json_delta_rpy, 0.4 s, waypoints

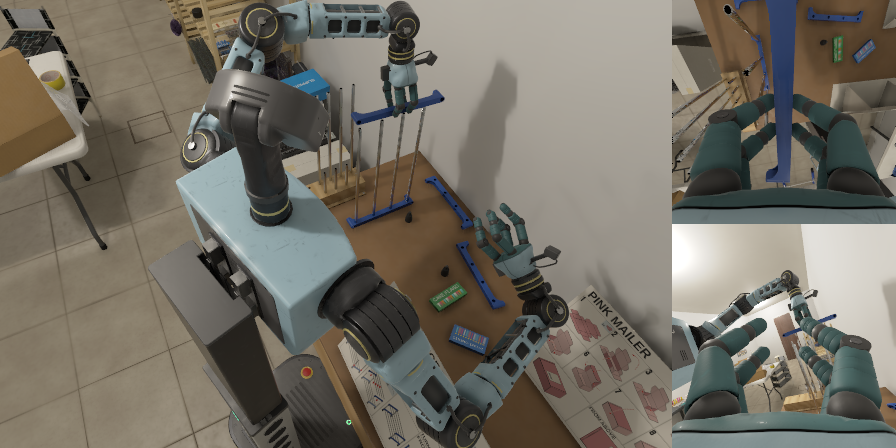R 459 -188 492, 16 88 45, 94 0 -33, 34, tips 19 -25 131, 19 25 131, -19 25 131, -19 -25 132. L 563 179 494, 0 -13 -99, -38 -92 12, 11, tips 19 13 130, 19 -14 131, -19 -14 131, -19 14 130. Base. Camera -171 -421 1273, 39 45 -81, 75 -66 -1

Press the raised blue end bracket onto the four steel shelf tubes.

{"right": {"position": {"x": -0.1, "y": 0.2, "z": 0.3}, "rotation": {"roll": -0.2, "pitch": -0.1, "yaw": 0.2}, "grip": 0.31, "thumb": {"thumb_x": 0.0, "thumb_y": -0.7, "thumb_z": -0.1}, "index": {"index_x": 0.0, "index_y": 0.6, "index_z": -0.1}, "middle": {"middle_x": 0.0, "middle_y": 0.1, "middle_z": -0.1}, "ring": {"ring_x": 0.0, "ring_y": 0.2, "ring_z": 0.0}}, "left": {"position": {"x": 12.1, "y": 10.7, "z": -10.0}, "rotation": {"roll": 6.5, "pitch": -0.7, "yaw": 7.1}, "grip": 0.00, "thumb": {"thumb_x": 0.0, "thumb_y": -23.0, "thumb_z": -12.0}, "index": {"index_x": 0.0, "index_y": 37.5, "index_z": -23.8}, "middle": {"middle_x": 0.0, "middle_y": 35.5, "middle_z": -23.3}, "ring": {"ring_x": 0.0, "ring_y": -34.4, "ring_z": -22.3}}, "base": {"forward": 0.0, "left": -0.1, "turn_left": 0.0}}
